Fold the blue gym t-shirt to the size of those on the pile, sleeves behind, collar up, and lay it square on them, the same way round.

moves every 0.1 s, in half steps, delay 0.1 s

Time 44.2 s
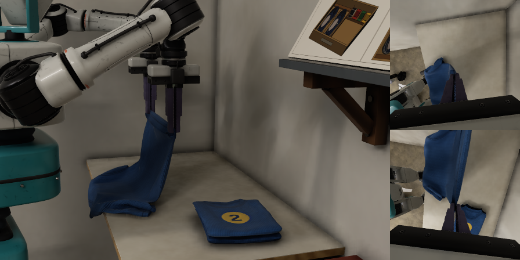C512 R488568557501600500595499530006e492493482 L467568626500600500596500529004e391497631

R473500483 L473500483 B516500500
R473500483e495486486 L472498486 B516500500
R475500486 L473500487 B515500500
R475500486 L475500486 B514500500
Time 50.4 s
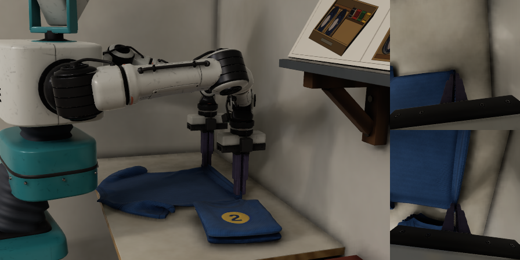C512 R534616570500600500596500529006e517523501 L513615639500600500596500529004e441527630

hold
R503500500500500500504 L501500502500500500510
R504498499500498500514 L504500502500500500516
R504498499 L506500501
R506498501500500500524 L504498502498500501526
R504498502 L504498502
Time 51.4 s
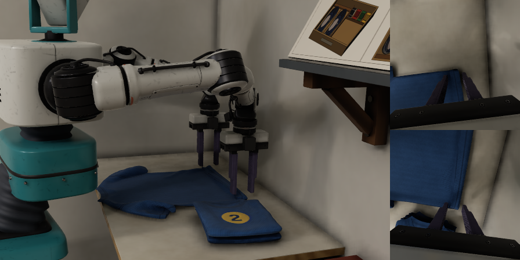C512 R536615570500600499595500530043e517523502 L515615640500600500596500530044e443528628

R507490502500500500513 L507492502500500500513
R504488502 L506490501
R503488500 L503486500
R500486500 L501484502
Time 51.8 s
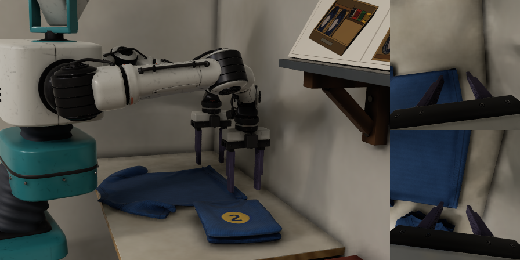C512 R538613571500600500595500530070e517523502 L516613640500600499596501530070e444528627

R500482500 L500484500
R500478500 L500480500
R500476500 L498474501
R500472500 L498470501
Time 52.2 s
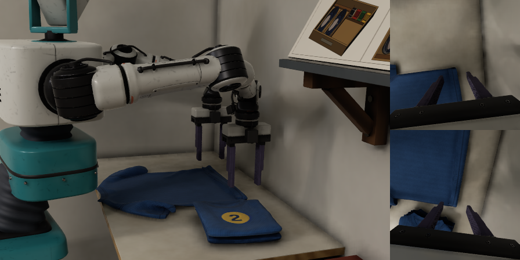C512 R538609571500600500595500530070e517521502 L516609640500600499596500529070e444526627

R497468500 L497470500e494476502
R497466500 L499466498e496472498
R496468498 L497466500e496478501
R499480498 L499480498500500500500
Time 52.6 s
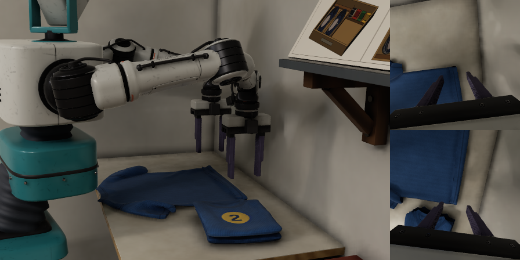C512 R537602571500600500595500530070e516517501 L516602640500600500595500530070e443521628

L499494498
R500500500
L500500500
R498500501500500500491 L498500501500500500491
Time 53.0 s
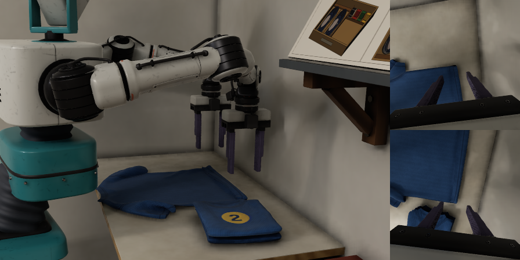C512 R537599570500600500595500530070e516516500 L516599640500600500595500530070e442520628

R491506502 L492506496
R481514501500500500477 L487514489500500500477
R477520502 L481518484
R474522502500500500484 L478522484500500500484
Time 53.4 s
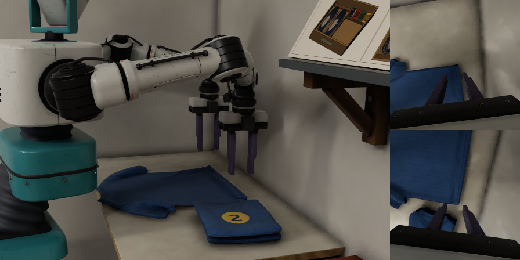C512 R534601571500600500595500530047e516516500 L514601638500600500596500530047e441519630

R470526502 L475524483
R471526504502500499481e500500503 L477526482500500500481
R474528505e498500504 L479528485
R478528504501500502489 L482530486500500500489
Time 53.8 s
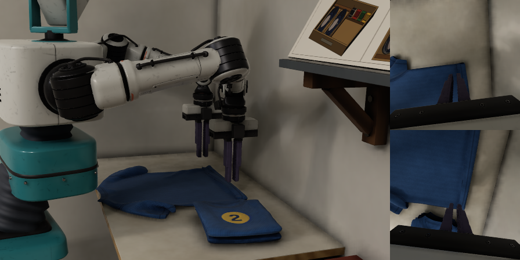C512 R528607572500600500595500530011e516516501 L509607635500600500595500530012e437518634

R484530502 L489530488
R492528503 L495528494
R497526502 L498528497
R498526501 L498526497
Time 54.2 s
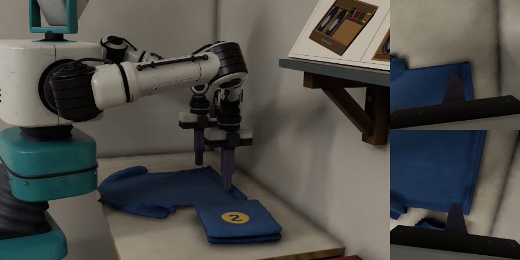C512 R525613572499600500595500530000e516519502 L506613633500600500595500530000e435520635

R498522501 L500522497
R498520501 L502520499
R501516502 L500516500
R501512502 L500512500
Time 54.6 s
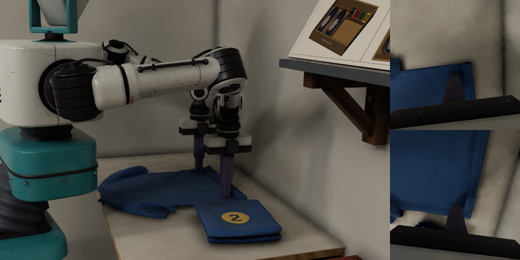C512 R525618572499600500595500530000e516522503 L506618632500600500595500530000e436523635

R506506501 L504506502
R511502502 L510502503
R512500503 L512500503e510500490
R511500505 L512500503e513498488
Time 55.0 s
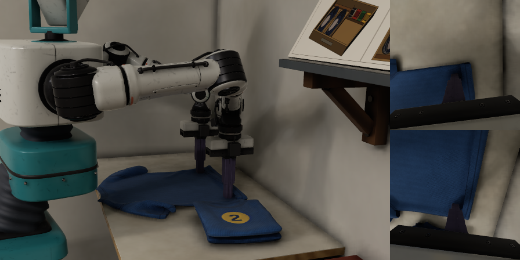C512 R527619573500600500595500530000e516523504 L508620632500600500595500530000e437525634

R511500505 L514498502e512502489
R512500503 L512500503
R512500503 L512500503
R512500503 L512500503
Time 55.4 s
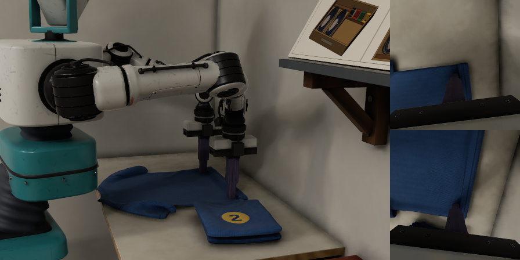C512 R529619574499600500595500530000e516524505 L510619633500600500595500530000e440525632

R512500503 L512500503
R512500503 L512500503
R512500503 L512500503
R512500503 L512500503
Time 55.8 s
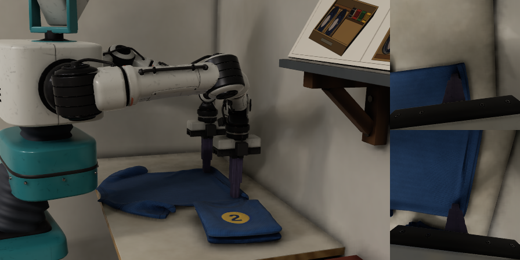C512 R532619574499600500595500530000e516525506 L513619634500600500596500530000e442527630

R512500503 L512500503
R512500503 L512500503
R514500505 L514500505
R512500506 L514500505
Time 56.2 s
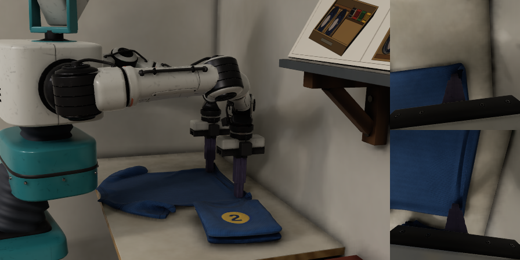C512 R535619575499600500595500530000e515527507 L516619635500600500595500530000e444529627

R511500505 L512502503
R511500502 L512502503
R514500502 L512500503
R512500503 L512498503
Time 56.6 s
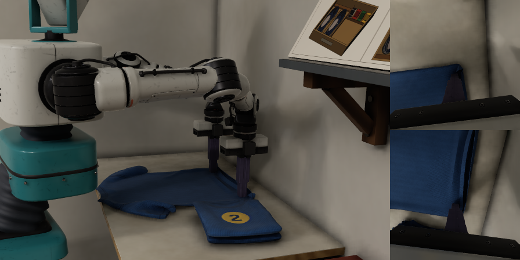C512 R537619576499600500595500530000e514528508 L519620636500600500595500530000e447532624

hold
R501500502
hold
L501500502
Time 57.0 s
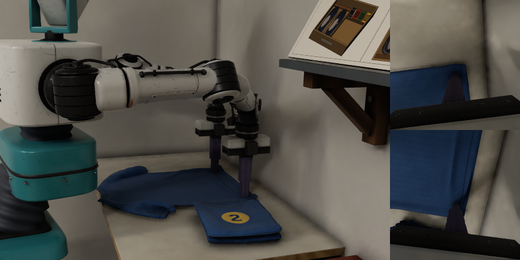C512 R539619576499600500595500530000e514529509 L520619636500600500596500530000e449533622

hold
hold
R506498501 L500496500500502500500
R508498501 L500492500
R507498502500502500500 L501490502500502500500
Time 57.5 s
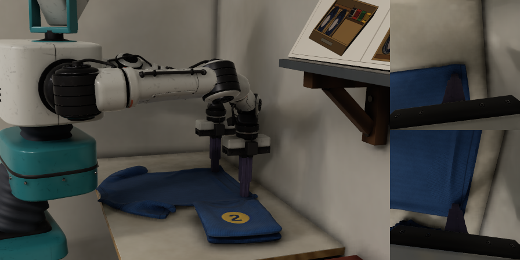C512 R539619576500600500595500530000e514529509 L520619636500600500596500529000e449533621

R507494502 L500492500500504500500
R506492501499500498500 L500490500500504500500
R507490500 L500488500500504500500
R506490501 L500486500498506501500
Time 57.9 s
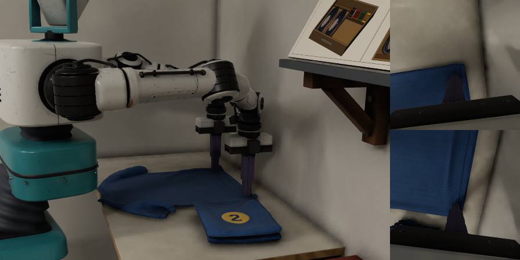C512 R540618577500600500596500529000e513529510 L520617636500600500596500527000e448532622

R503486500 L502484499500506500510
R499482498500502500500 L502482493502512499507
R494476495500504500510 L503480490502520496508
R487468492500504500508 L503478483502524496500
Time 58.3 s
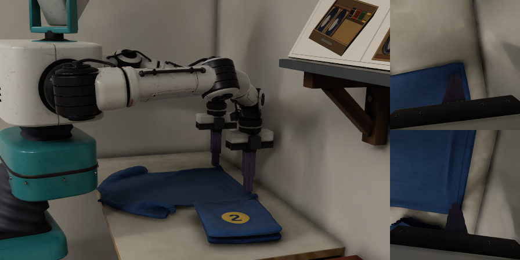C512 R541615577500600500596500529000e513527510 L520613636500600500598500521000e448530623

R482460489500504500509 L504474475502524496507
R475456483500506500500 L505474466502526496500e496472505
R469454481 L507478462502526496504e496472501
R463460477498504501506 L509484461502526496500e499480498
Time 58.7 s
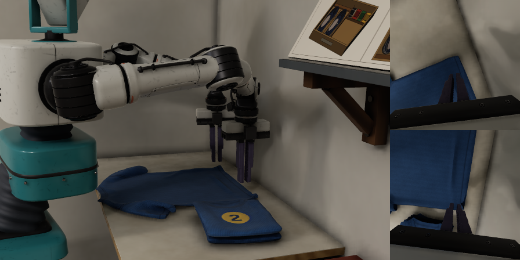C512 R537607574501600500597499525006e515520505 L521608630504600502600496502009e446524625

R461468477498506501508 L510490463502528496500e500488497
R458478474498508501500 L513494463502530496500e507492492
R456488470501512502504e502466469 L512498462503530498504
R448494466501514502500e501466467 L512500462506528498500
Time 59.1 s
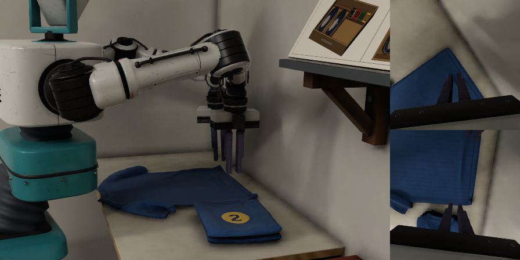C512 R528599569501600500598499521016e517512498 L524606622507600503598493480013e446520624

R440494462498514501504e501474467 L513500461505528496500
R435494458498514501500e501476467 L513500461505530496500
R431494456498514501504e499474468 L512500459508530497504
R429496458498512501500e497474472 L514500458508530497500
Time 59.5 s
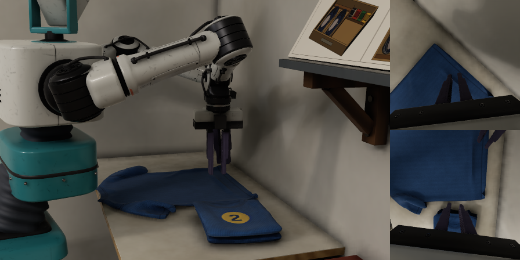C512 R516598561501600500599499510024e517505490 L527606613510599505591493458017e448519621

R432498458500512503503e495476476 L514500458505530496500
R437498462500514503500 L514500458505528496500
R442498465498514501500 L514500458505528496504
R448500473500512500500 L514500455505528496500
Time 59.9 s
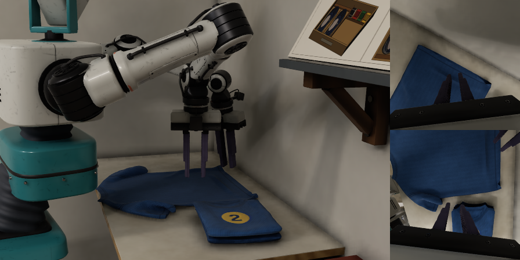C512 R501597552500600500600500500031e516499484 L530606604514599507579493439021e450519618

R455502479500510500500 L515502457505526496500
R460504482498508501500 L514502458506526498500
R464508484498508501503 L514502458506526498503
R469512485501506502500 L515500459505524496500
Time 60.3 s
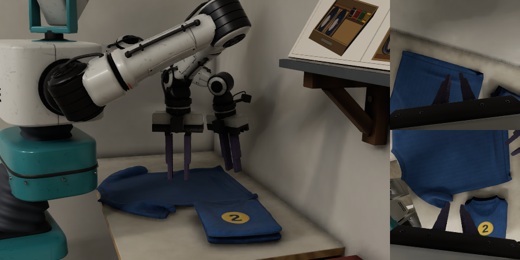C512 R490598546501600500600499492031e514497484 L533606594518598508564495423025e453519613

R471514487501506502500 L513500461503522498500
R473514487500506500500 L513502461503522498500
R475514489498506501500 L513502463503520498503e511496475
R479514491498506501500 L511502465503520498500e509494476
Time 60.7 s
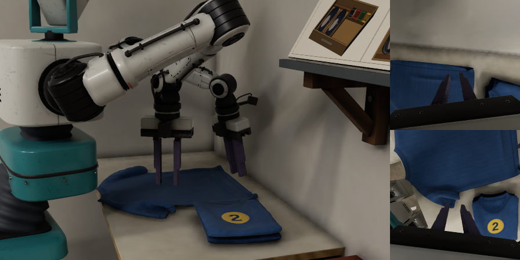C512 R484600543501600500599499487034e514496485 L536606585521597508549496413028e455520609

R481516491500504500500 L511500467503518498500e509502481
R484516495500504500500 L509502469503516498500
R484514495500504500500 L509502471503514498500
R488512497500504500500 L508500474503514498500
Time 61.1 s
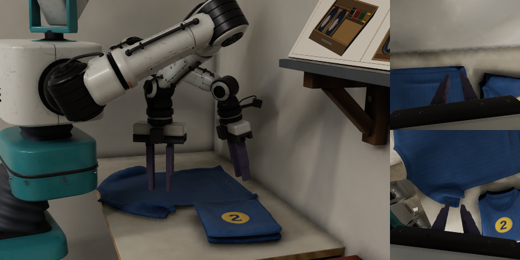C512 R479604542500600500598499483034e514497488 L538606578523597507536498407031e457520604

R490510497 L508500477502512499500
R496506498500502500500e496496505
R499502498
hold
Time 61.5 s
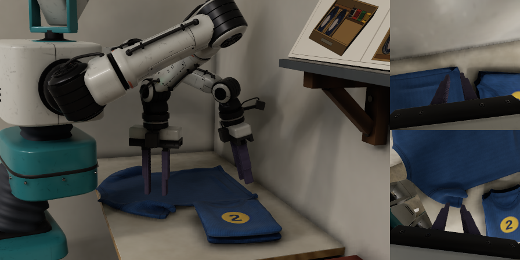C512 R477606541501600500598499480034e513497490 L540607573525597507528499404031e458521601

L500500500
hold
R500506500 L500506500
R500514500 L500512500
R502520499 L501518502
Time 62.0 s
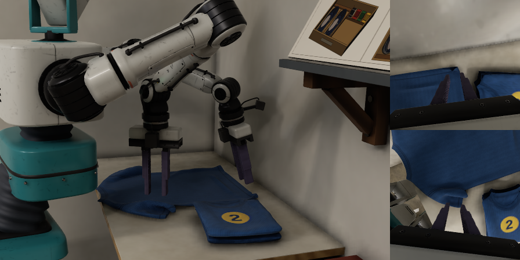C512 R477606541501600500598499480034e513497490 L540607573525597507529499404031e458521601

R502524499501500502500 L501522502
R503528500 L500524500502502499500
R502528499 L500524500
R502526499 L500524500
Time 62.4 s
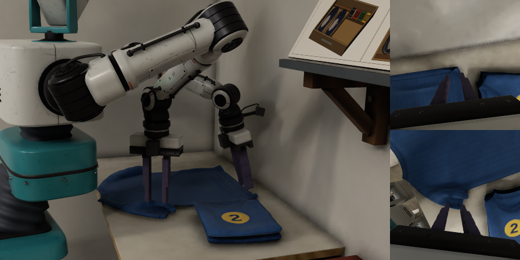C512 R478612540500600500598500480034e514500492 L540612573525597507528500404031e459524601

R502524499 L501522502
R502520499500498500500 L500518500
R502516499 L500514500
R502510499
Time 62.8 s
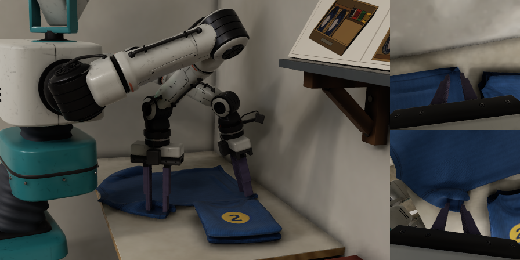C512 R478617540500600500598500481034e515503494 L540616574525596507528500404031e459527601

hold
R500500500500500500497 L500500500
R500500500500500500496
R500500500500500500509
hold
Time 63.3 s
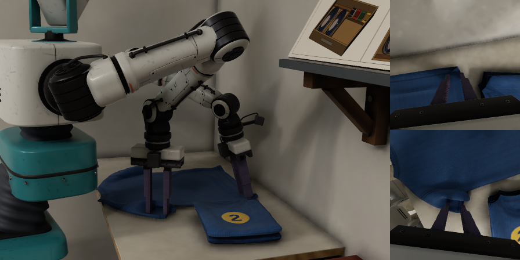C512 R478618540500600500598500481034e515504494 L540617574525596507528500404031e459528600

hold
hold
hold
hold
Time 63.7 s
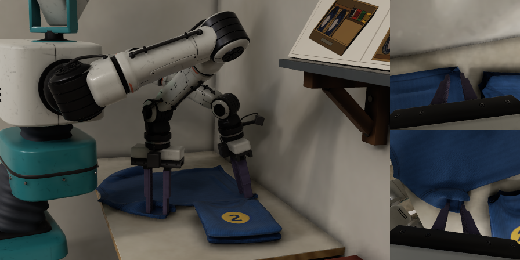C512 R478618540500600500598500481033e515504494 L540617574525596507528500404031e459528601

hold
L500502500
R500502500 L501504502
L501506502
R500504500 L503508500
L503506500
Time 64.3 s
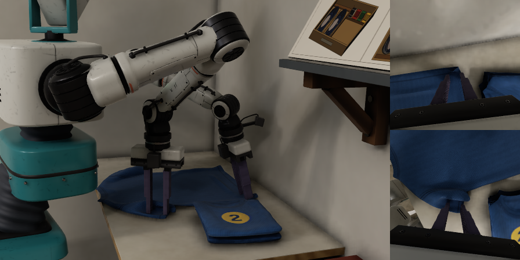C512 R478619540500600500598500481033e515504494 L540618574525597507528500404031e459528600

L502506499
R498502501500500500496 L501506502501500502497
R497502502 L501506504
R496502501500500500492 L501508504500500500494
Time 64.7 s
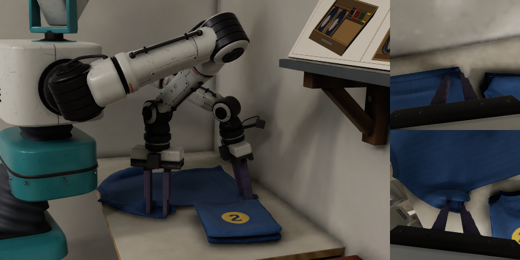C512 R478619540500600500598500481032e515505495 L540620574525597507528500404031e459530599

R496502501 L499510506
R496504501500500500496 L498510507500500500490
R496504501 L498510507
R496502501500500500496 L498510507500500500496
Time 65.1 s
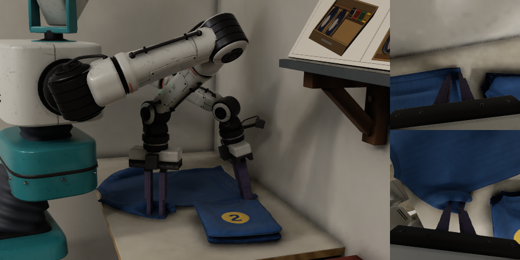C512 R477620540500600500598500481021e515505496 L540620575525596507528500404022e459530600

R497502502 L498510507
R497502502501500502496 L498510507500500500496
R497502502 L498510507
R496502501500500500494 L498508507501500502493
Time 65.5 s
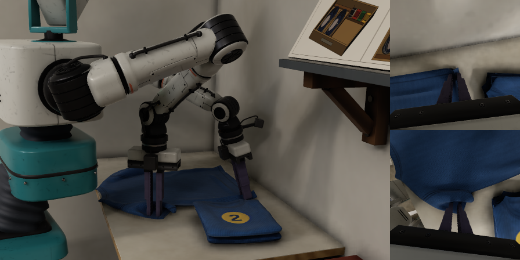C512 R476620541500600500598500481013e515506497 L540620576526596507528500404014e459530601

R494504502500500500494 L495508511501500502493
R496504501500500500495 L496510508
hold
hold
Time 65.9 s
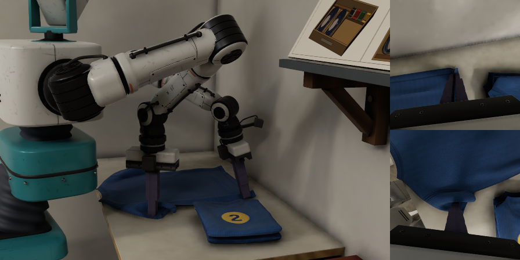C512 R475620541500600501598500481000e515506497 L540620577526596507527500404005e459530602

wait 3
R500496500
R500492497
R502488496
R503484498498500501510
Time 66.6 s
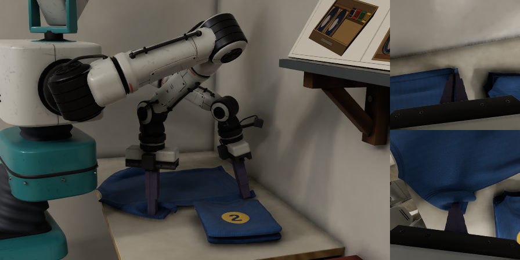C512 R475619540500600500598500481000e515505497 L540620577526596507527500404005e459530602

R504482499498500501508
R504482499500502500521
R503482498
R505482496500500500527
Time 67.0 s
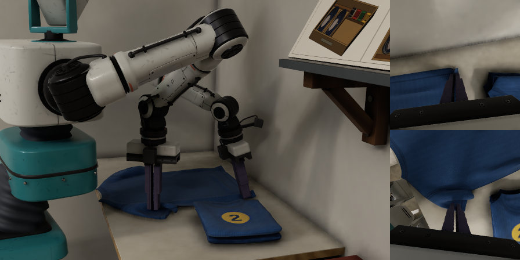C512 R475615540500600500598500480006e515503494 L540620577526596507527500404005e459530602

R506486498
R506488501498500501514
R504490499
R504494499
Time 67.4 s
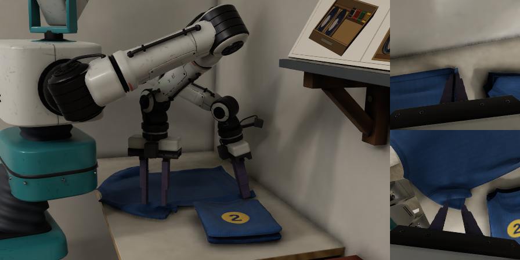C512 R476612540499600500598501481040e515501492 L540620577526596507527500404005e459530602

hold
hold
R500506500
R500512500
